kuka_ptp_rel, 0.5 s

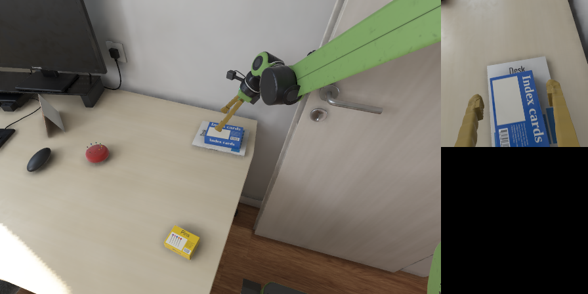R joints -33 30 135 27 76 114, 603 495 847, -5 50 -86, 100 10 0, 96. Torso joints 141. Camera -33 339 1373, 68 16 -72, 29 -96 5

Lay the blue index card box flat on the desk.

PTP_REL {A1 0.11, A2 1.49, A3 2.93, A4 0.03, A5 0.06, A6 -0.10}
